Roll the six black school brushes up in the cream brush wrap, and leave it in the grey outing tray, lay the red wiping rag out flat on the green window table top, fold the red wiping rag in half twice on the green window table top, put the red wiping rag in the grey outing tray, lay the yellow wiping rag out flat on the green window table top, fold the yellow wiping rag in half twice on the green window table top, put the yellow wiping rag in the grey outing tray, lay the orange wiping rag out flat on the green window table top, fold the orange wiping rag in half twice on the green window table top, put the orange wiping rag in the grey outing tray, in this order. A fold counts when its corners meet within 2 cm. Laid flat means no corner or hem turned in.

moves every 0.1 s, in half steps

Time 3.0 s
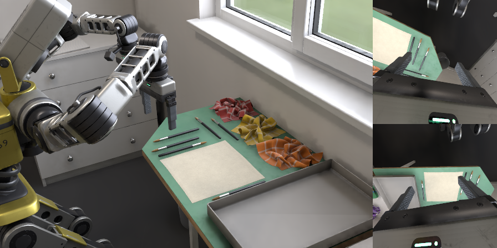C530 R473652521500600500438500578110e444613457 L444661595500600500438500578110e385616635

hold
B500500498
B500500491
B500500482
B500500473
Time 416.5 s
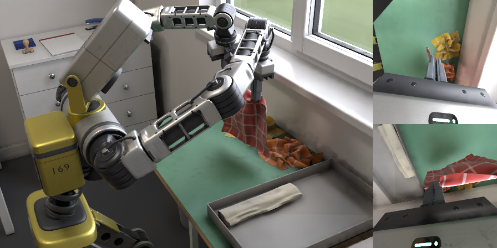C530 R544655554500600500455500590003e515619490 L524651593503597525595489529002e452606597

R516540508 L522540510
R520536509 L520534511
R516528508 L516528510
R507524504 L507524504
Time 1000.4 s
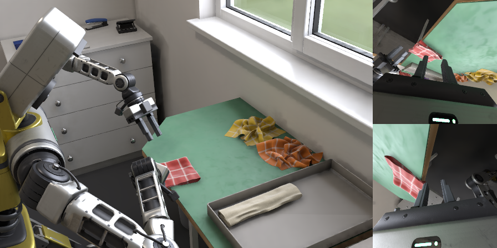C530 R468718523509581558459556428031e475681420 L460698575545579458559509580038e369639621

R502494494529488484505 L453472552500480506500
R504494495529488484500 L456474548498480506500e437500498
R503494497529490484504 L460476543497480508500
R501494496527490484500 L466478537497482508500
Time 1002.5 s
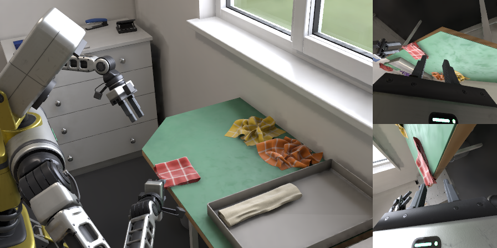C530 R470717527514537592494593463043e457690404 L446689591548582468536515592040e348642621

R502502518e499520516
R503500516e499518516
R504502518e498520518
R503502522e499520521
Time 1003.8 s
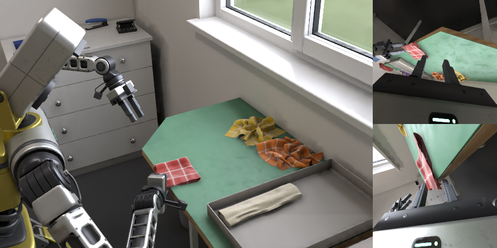C530 R471717535514537592494593463026e457699412 L446689591548582468536515592040e348641621

hold
R498496499500500500490
R499498496
R499500496500500500484
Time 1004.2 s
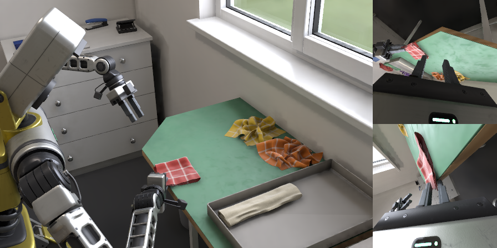C530 R471716534514537592494593463005e457699412 L446689591548582468536515592040e348641621

R499500496
hold
R501500498
hold
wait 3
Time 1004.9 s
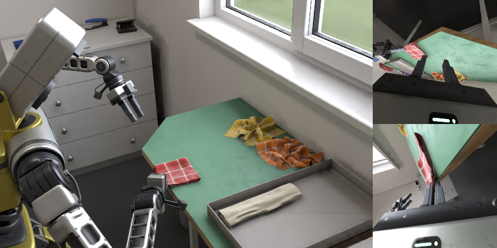C530 R471716534514537592494593463004e457698411 L446689591548582468536515592040e348641621

R502494501493500502500
R501488503487500506500
R501482503483500507500
R501480503482500509500
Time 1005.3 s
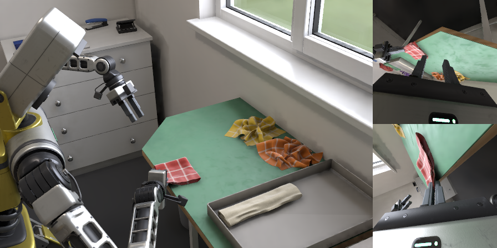C530 R471714534513545589491589456004e460697414 L446689591548582468536515592040e348641621

R503478503482500509500
R504478506482500509500
R506474506480500508500
R506470508480500510500
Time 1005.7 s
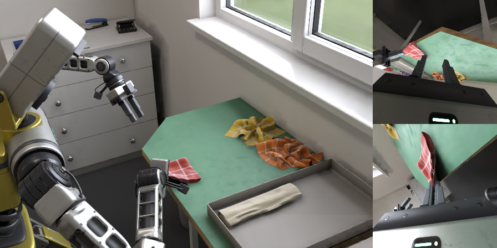C530 R472709535510557582486582445004e467694420 L446689591548582468536515592040e348641621

R508468509478500509500
R509464511478500509500
R508462513478500509500
R508462513478500509500e538462555
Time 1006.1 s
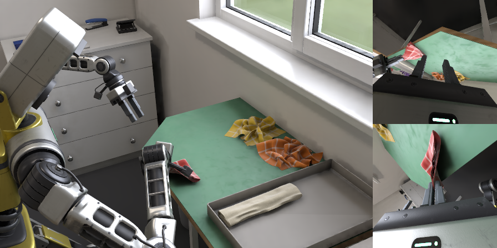C530 R473702537505570571481571432004e475689431 L446689591548582468536515592040e348641621

R510462514478500509500
R510462514480500510500
R509462516480502510500
R509460516480502508500
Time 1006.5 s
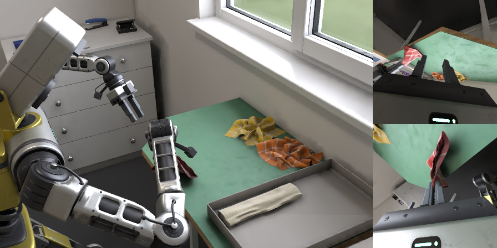C530 R475693540500580560476558422004e481680443 L446689591548582468536514592040e348641621

R510460514483502507500
R511462510485502507500
R512462508485502507500
R511460506485504507500
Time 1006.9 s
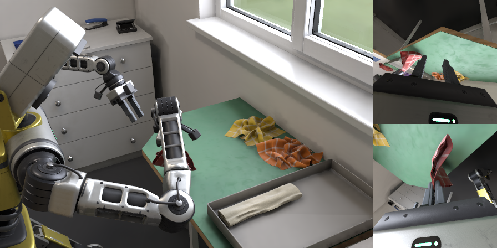C530 R478685543496587550472547416004e484672453 L446689591548582468536515592040e348641621

R511462506485504506500
R511464506488504504500
R511466506490506505500
R509468503492506506500
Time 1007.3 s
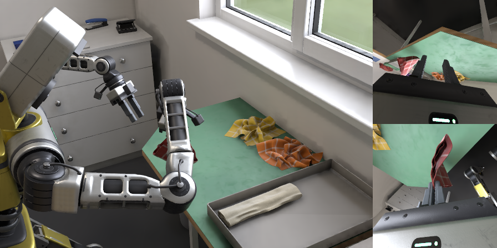C530 R480677544494591541467537413004e486665460 L446689591548582468536515592040e348641621

R508472503494506504500
R506474500495506502500
R507476498496506501500
R508476496496506501500e504470501
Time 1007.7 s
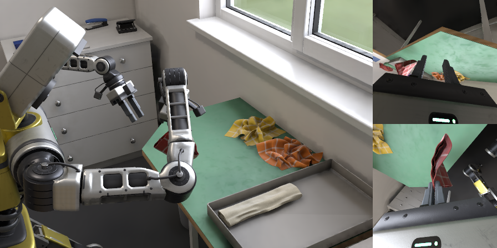C530 R481672544494592538463533413004e486660463 L446689591548582468536515592040e348641621

R509478492497508503500e504470493
R512480489497508503500e504474489
R510484489497508501500e503474491
R508486490498508499500e503476484
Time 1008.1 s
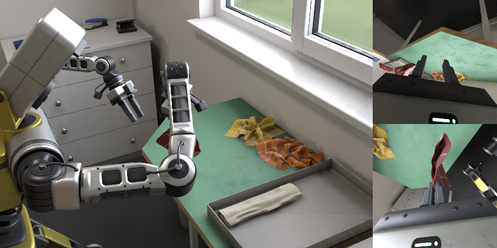C530 R483667542495593536457531415004e487654461 L446689591548582468536515592040e348641621

R504492493e502486488
R501496496e501496498
hold
hold
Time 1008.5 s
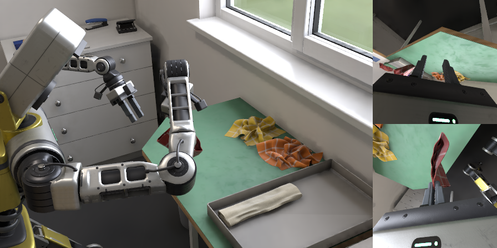C530 R484666541496593536456530416004e487652460 L446689591548582468536515592040e348642621

hold
hold
hold
hold
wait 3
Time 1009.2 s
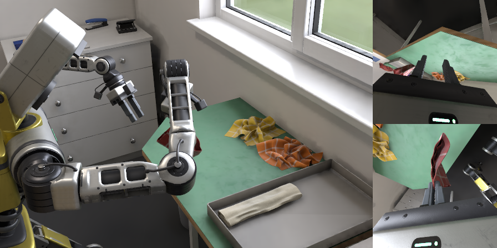C530 R484666541496593536456530416004e487652460 L446689591548582468536515592040e348642621

B504500500
B514500500
B528500500
B543500499
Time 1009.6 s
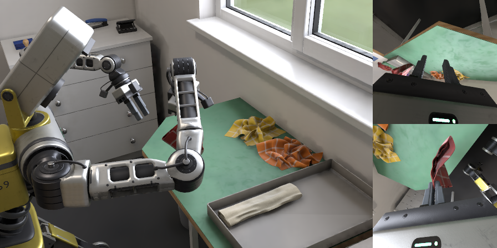C530 R491666545496593536456531416004e492652462 L452689594548582468536514592040e353642623

R504502501499500502500 B553500499
B558500499
B558500500
R498500499 B552500500
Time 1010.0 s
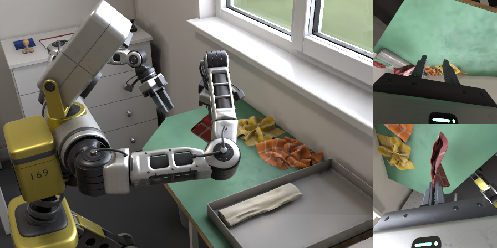C530 R513666556495593536455530416004e513652473 L475689605548582468536515592040e374642634

B542500500
B528500499
B512500499
hold
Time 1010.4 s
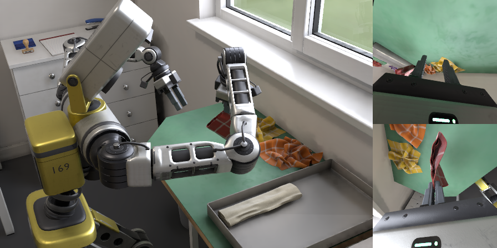C530 R522666560495593536455530416004e525652479 L484689610548582468537515592040e387642640

hold
hold
hold
hold
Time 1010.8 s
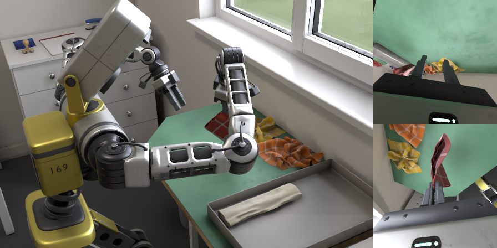C530 R521666560495593536455530416004e524652478 L483689609548582468537515592040e386642640

hold
hold
hold
hold
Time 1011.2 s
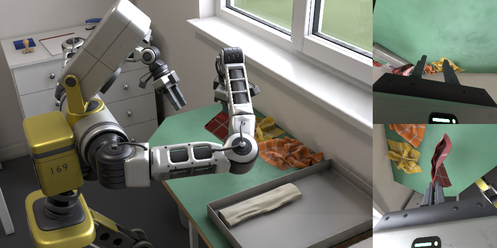C530 R522666560495593536455530416004e524652478 L483689610548582468537515592040e386642640

hold
hold
hold
hold
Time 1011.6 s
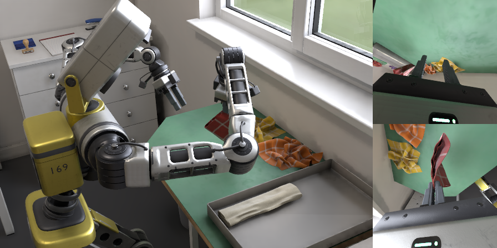C530 R522666560495593536455530416004e524652478 L483689610548582468537515592040e386642640

hold
hold
hold
hold
